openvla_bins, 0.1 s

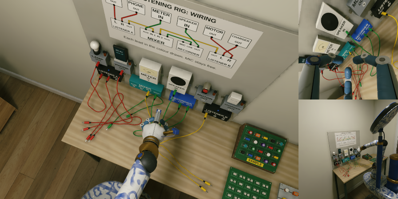R 37 72 1025, 19 -54 82, -14 81 57, 26, tips 0 -21 132, 18 10 132, -18 10 133. Base. Camera 1282, 1 -38 -93

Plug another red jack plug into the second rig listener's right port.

116 127 135 125 125 120 46 128 128 128 128 128 128 128 128 128 128 128 128
